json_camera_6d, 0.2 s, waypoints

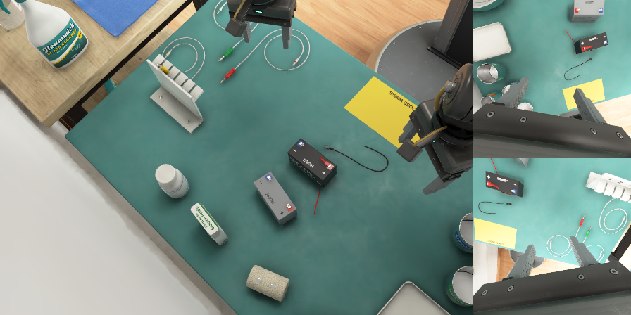R 58 -229 933, 14 38 91, -95 -20 23, 66. L 304 8 817, -5 41 91, -29 -88 38, 87. Camera 1831, -15 -35 -92
{"right": {"position": [0.058, -0.229, 0.933], "rotation": [-0.275, 0.901, -0.336, -0.951, -0.202, 0.235], "gripper": 0.066}, "left": {"position": [0.304, 0.008, 0.817], "rotation": [-0.955, 0.249, -0.162, -0.293, -0.880, 0.375], "gripper": 0.087}}

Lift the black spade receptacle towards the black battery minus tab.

{"right": {"position": [0.091, -0.179, 0.953], "rotation": [0.068, 0.896, -0.438, -0.984, 0.132, 0.118], "gripper": 0.052}, "left": {"position": [0.264, 0.016, 0.865], "rotation": [-0.972, -0.137, -0.191, 0.067, -0.939, 0.336], "gripper": 0.080}}
